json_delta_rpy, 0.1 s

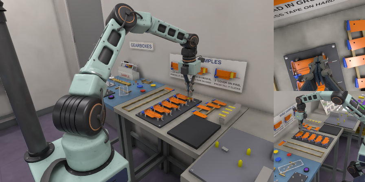R 641 43 40, 10 0 -99, 0 -100 0, 0. Base. Camera -116 -423 423, 59 71 -38, 75 -66 -7

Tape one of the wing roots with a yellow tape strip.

{"arm": {"position": {"x": -1.0, "y": 0.6, "z": -0.8}, "rotation": {"roll": -0.1, "pitch": 1.3, "yaw": 0.0}}}
